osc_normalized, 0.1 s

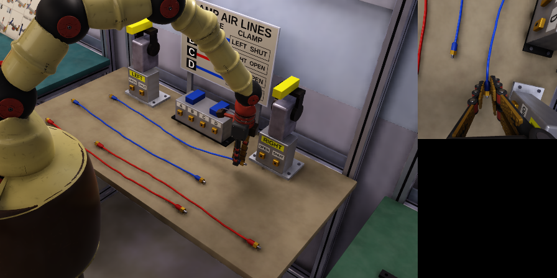R 637 -264 930, 5 7 -100, 96 26 7, 14. Base. Camera -374 -882 1901, 64 47 -60, 63 -78 5

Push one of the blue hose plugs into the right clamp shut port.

[-0.061, -0.024, 0.041, 0.022, -0.003, 0.107, 1.00, 0.000, 0.000, 0.000]
